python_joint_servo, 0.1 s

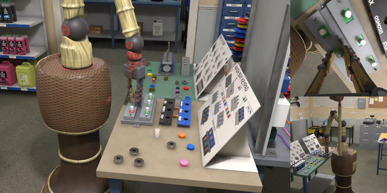R joints 18 0 43 118 0 19 93, 378 -112 881, 1 0 -100, 93 -37 1, 30. Torso joints 243. Base. Camera 736 -1306 1498, -22 87 -43, 97 26 2
arm.servo_j([0.314, 0.002, 0.743, 2.054, 0.002, 0.335, 1.631])
arm.gripper.move(0.030)
torso.move(0.243)
base.move(0.000, 0.000, 0.000)

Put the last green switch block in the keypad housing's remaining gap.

arm.servo_j([0.314, -0.014, 0.730, 2.062, 0.001, 0.356, 1.632])
